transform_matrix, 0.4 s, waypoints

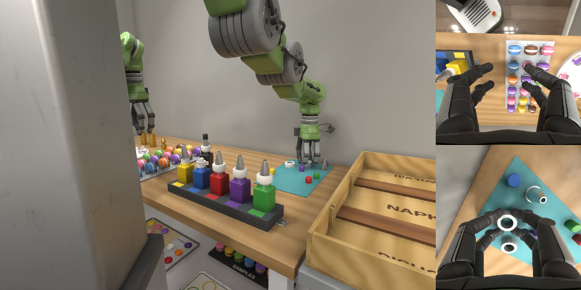R 547 -495 880, 1 0 -100, -100 -6 -1, 11, tips 19 -15 145, 18 12 145, -18 11 145, -18 -15 145. L 434 99 1045, 0 0 -100, 58 81 0, 52, tips 19 34 146, 18 -34 146, -18 -34 146, -18 34 146. Base. Camera -285 -227 1170, 96 8 -25, 7 -100 -4
right matrix: 0.057 -0.998 0.008 0.547 -0.998 -0.057 0.000 -0.495 0.001 -0.008 -1.000 0.880; gripper: 0.011; thumb: 0.019 -0.015 0.145; index: 0.018 0.012 0.145; middle: -0.018 0.011 0.145; ring: -0.018 -0.015 0.145
left matrix: -0.813 0.582 -0.004 0.434 0.582 0.813 0.004 0.099 0.005 0.001 -1.000 1.045; gripper: 0.052; thumb: 0.019 0.034 0.146; index: 0.018 -0.034 0.146; middle: -0.018 -0.034 0.146; ring: -0.018 0.034 0.146
base: 0.000 0.000 0.000

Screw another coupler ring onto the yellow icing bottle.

right matrix: 0.057 -0.998 0.008 0.546 -0.998 -0.057 0.000 -0.494 0.001 -0.008 -1.000 0.881; gripper: 0.000; thumb: 0.019 -0.008 0.143; index: 0.018 0.001 0.141; middle: -0.018 0.000 0.140; ring: -0.018 -0.004 0.140
left matrix: -0.813 0.582 -0.004 0.435 0.582 0.813 0.003 0.099 0.005 0.000 -1.000 1.045; gripper: 0.053; thumb: 0.019 0.035 0.146; index: 0.018 -0.034 0.147; middle: -0.018 -0.035 0.147; ring: -0.018 0.035 0.146
